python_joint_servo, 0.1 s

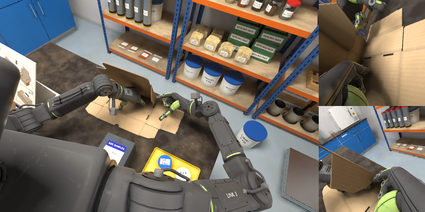R joints 25 53 -37 89 118 -50 -1, 459 -186 76, -29 82 -50, 95 30 -6, 70, tips 15 -12 123, 17 101 125, 6 44 75, -10 40 66, -21 39 60. L joints 38 10 -53 91 33 -68 -11, 481 -54 12, 16 8 -98, -45 89 0, 74, tips 13 13 123, 17 -109 123, 6 -44 75, -10 -40 66, -22 -39 60. Torso joints 423. Base. Camera 9 -214 702, 59 4 -81, 17 -98 7
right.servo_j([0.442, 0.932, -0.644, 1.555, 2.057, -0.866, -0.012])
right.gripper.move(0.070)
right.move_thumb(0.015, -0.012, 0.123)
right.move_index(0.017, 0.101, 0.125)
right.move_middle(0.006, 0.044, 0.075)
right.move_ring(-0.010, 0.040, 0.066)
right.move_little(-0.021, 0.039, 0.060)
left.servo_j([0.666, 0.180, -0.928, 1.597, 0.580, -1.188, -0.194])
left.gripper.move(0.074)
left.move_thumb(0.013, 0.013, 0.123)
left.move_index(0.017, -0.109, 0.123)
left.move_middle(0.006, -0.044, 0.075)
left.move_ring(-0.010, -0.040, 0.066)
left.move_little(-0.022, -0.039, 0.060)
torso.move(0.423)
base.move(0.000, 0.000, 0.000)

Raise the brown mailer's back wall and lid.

right.servo_j([0.458, 0.882, -0.606, 1.472, 2.092, -0.915, -0.120])
right.gripper.move(0.067)
right.move_index(0.019, 0.096, 0.127)
left.servo_j([0.665, 0.176, -0.933, 1.583, 0.588, -1.182, -0.204])
left.gripper.move(0.059)
left.move_thumb(0.014, 0.005, 0.125)
left.move_index(0.018, -0.110, 0.123)
left.move_middle(0.006, -0.043, 0.075)
left.move_ring(-0.010, -0.040, 0.067)
left.move_little(-0.021, -0.038, 0.060)
